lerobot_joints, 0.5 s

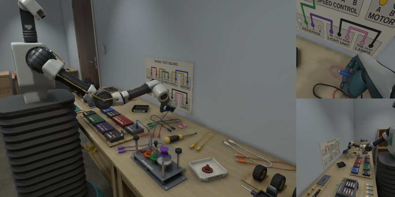R joints 44 20 60 43 -69 -6, 650 -315 57, 0 40 -91, 100 3 1, 0, tips 18 36 106, 18 57 109, 7 45 63, -10 43 56, -22 42 51. Torso joints 341. Base. Camera -92 -1241 533, 53 79 -31, 83 -56 -3
{"j1.pos": 44.2, "j2.pos": 19.6, "j3.pos": 59.9, "j4.pos": 42.7, "j5.pos": -69.1, "j6.pos": -5.8, "grip.pos": 0, "thumb_x.pos": 17.9, "thumb_y.pos": 35.5, "thumb_z.pos": 105.7, "index_x.pos": 18.4, "index_y.pos": 56.5, "index_z.pos": 108.6, "middle_x.pos": 6.7, "middle_y.pos": 45.3, "middle_z.pos": 62.7, "ring_x.pos": -10.1, "ring_y.pos": 43.3, "ring_z.pos": 56.0, "little_x.pos": -22.1, "little_y.pos": 42.2, "little_z.pos": 50.9, "t1.pos": 340.6, "forward.pos": 0.0, "left.pos": 0.0, "turn_left.pos": 0.0}

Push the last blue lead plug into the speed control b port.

{"j1.pos": 34.5, "j2.pos": 21.0, "j3.pos": 88.1, "j4.pos": 37.8, "j5.pos": -76.0, "j6.pos": -19.4, "grip.pos": 0, "thumb_x.pos": 20.7, "thumb_y.pos": 57.8, "thumb_z.pos": 91.5, "index_x.pos": 23.6, "index_y.pos": 34.4, "index_z.pos": 91.4, "middle_x.pos": 6.7, "middle_y.pos": 44.6, "middle_z.pos": 62.8, "ring_x.pos": -10.2, "ring_y.pos": 43.6, "ring_z.pos": 55.9, "little_x.pos": -21.6, "little_y.pos": 41.8, "little_z.pos": 50.9, "t1.pos": 340.6, "forward.pos": 0.0, "left.pos": -0.1, "turn_left.pos": 0.0}
